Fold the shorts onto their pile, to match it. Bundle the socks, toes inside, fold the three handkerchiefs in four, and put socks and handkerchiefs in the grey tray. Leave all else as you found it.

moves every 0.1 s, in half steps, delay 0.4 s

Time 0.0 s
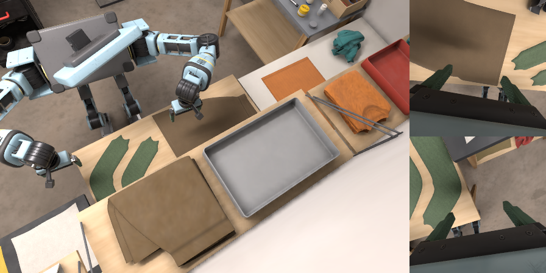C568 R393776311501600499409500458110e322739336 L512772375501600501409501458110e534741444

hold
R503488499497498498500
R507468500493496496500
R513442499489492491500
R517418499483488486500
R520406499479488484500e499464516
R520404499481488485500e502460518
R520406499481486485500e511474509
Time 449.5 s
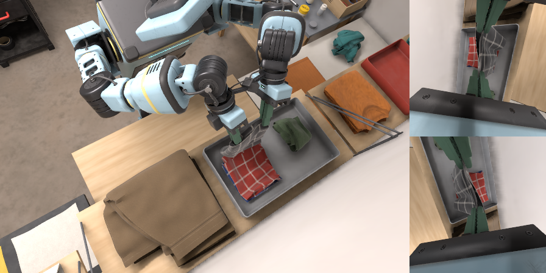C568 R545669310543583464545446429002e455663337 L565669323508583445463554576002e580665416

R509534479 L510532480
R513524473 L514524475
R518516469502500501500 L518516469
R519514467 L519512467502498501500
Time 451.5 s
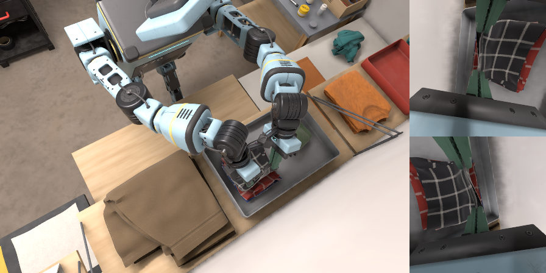C568 R559697286541585468546450427002e474680339 L580698299506585448462550578002e569679399

hold
hold
R500500500 L500500500
hold
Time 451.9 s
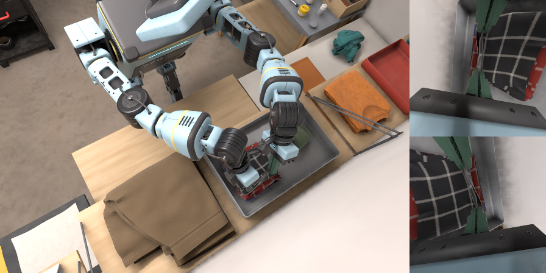C568 R561704284541585467546450427002e474683338 L581704297506585448462550577002e570683398

R500500500500500500510 L500500500500500500510
R501498498498500499507 L501498498498500499506
R503498495497500498507 L502498497497500498511
R503498492497500498500 L502498494
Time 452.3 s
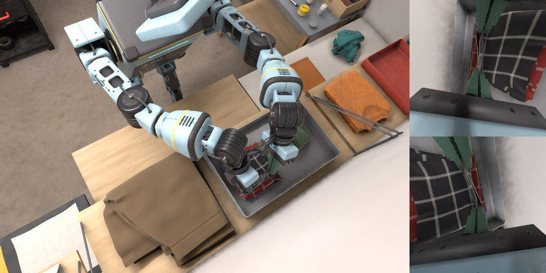C568 R561705284541585468546450427002e474683338 L581705297506585448462550577002e571683398

R504498493497500498513 L503498492497500498512
R504496493497500498500 L504496491494500498500
R504496493497500498500 L507496493
R505498496497500498500 L503498495497500498500
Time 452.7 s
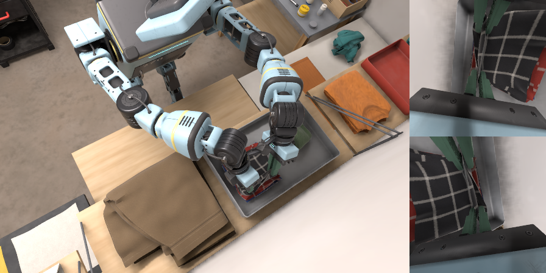C568 R561704284542584466546448428013e474683337 L581704297507584447462552577014e571683399

R501502498495500497500 L499500497495500497500
R502502494495500497500 L504502493495500497500
R506500487495500497500 L508500488494500498500
R510500488495500497500 L509500487494500498500
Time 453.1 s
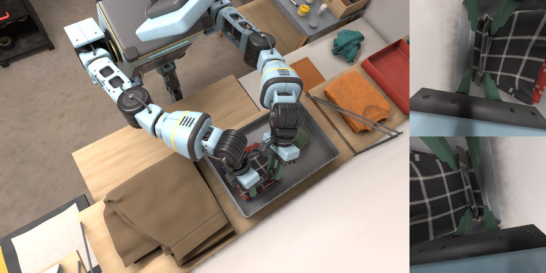C568 R562704282543583464545446429026e474683338 L582704295507583444463554575026e570683398

R510500488493500496500 L509500487495500497500
R509498487493500496500 L506498487493500496500
R505496484493500496500 L506494487491500496500
R505488492 L507488493
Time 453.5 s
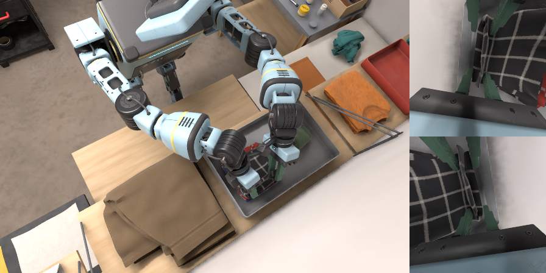C568 R563704281545580461544442431026e473683337 L583704293509580441464558573026e572684399

R503478499 L501478498
R495464511502500501500 L493464507503500502500
R487456520507500504500 L488456518508500503500
R480448527510502507500 L480450530509500504500
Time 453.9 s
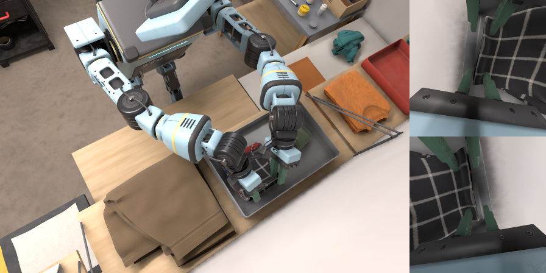C568 R565703278548577458542438434026e474684337 L585703291511577437466563570026e572685398

R478448538510500507504 L477448540511500505504
R476450544508500505500 L476450544511500505500
R472456544508500505500 L472456544509500504500
R473466537507500504500 L475466539508500503500
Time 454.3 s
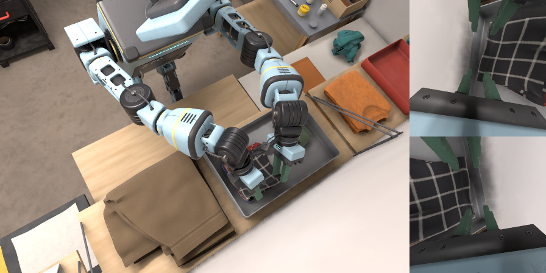C568 R563696280547578459543439433026e477680341 L584696292510578439465561571026e566681397

R481476528505500503500 L483476530505500503500
R492488516 L492488516
hold
hold
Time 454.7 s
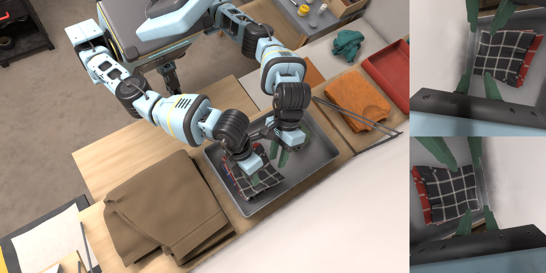C568 R558685289543583465545446429026e474674342 L578685301508583445463554576030e567674401

hold
L498500499
hold
hold
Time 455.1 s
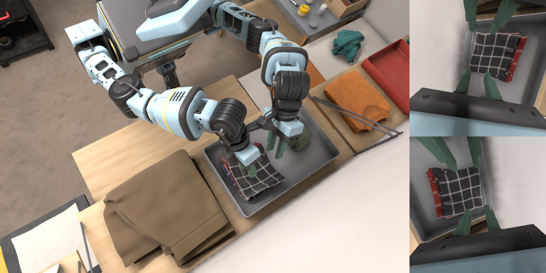C568 R555682293542584466546448428030e471672341 L576682306507584446462552577030e569672403

R489496510500500500504 L499496516500500500504
R474492521502500501513e453492477 L496490536500500500513
R458486535e439486469 L496486557
R447486544502500501509e428490467 L493486572503500499509
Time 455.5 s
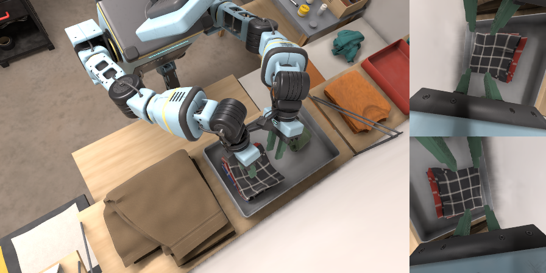C568 R555682293542584466546448428030e471672341 L575682305506584446462552577030e569672403

R442490545e427494469 L496490579
R438490543502500501508e430494476 L496490579502500501508
R438494541503500502500e434498481 L498494580503500502500
R438498541505500503505e439502484 L500498581505500503505
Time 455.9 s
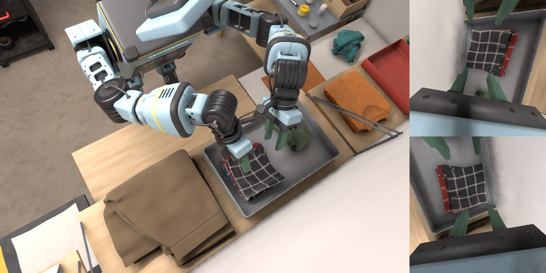C568 R549680298542585467546449427050e462670336 L574680315507584446462552577050e578671409

R434502538507500504500e442502486 L502500580507500504500
R433504537508500505504e443502489 L502506580509500504504
R432506534508500505500 L505510580509502504500
R430512533510500507504 L507512581511502505504
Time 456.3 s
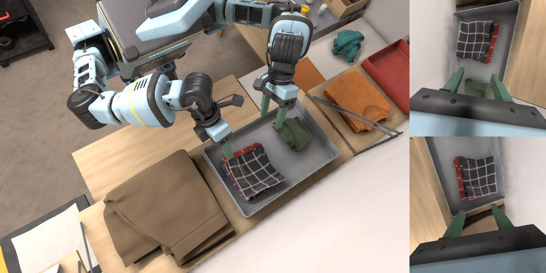C568 R535678308541585467546450427065e446669330 L573678332506585448462550577065e591671422

R431516532510500507500 L508516579511500505500
R430518531510500507505 L509518578511500505505
R428522527510498507500 L511522579511500505500
R433522523508498505500 L511524574509500504500
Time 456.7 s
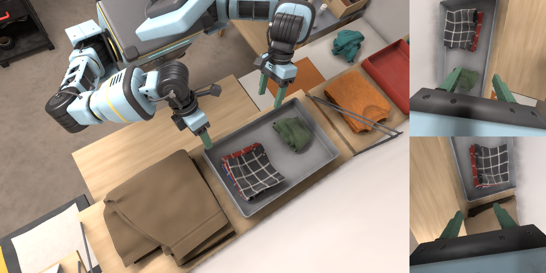C568 R520680316538588472547455424073e434670327 L574680350504588452461545580073e599672434

R445520519507500504500e450512500 L509520559507500504500
R461516513505500503500 L509516542505500503500e511508534
R480508506503500502500 L505510522
R494502501
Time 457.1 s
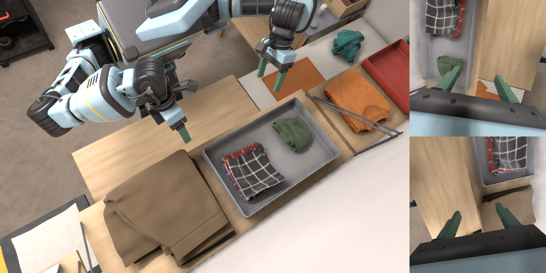C568 R504684322534591478550462422078e421673325 L576684367501591459459538583078e606676445

hold
L501500498
R500500500
hold
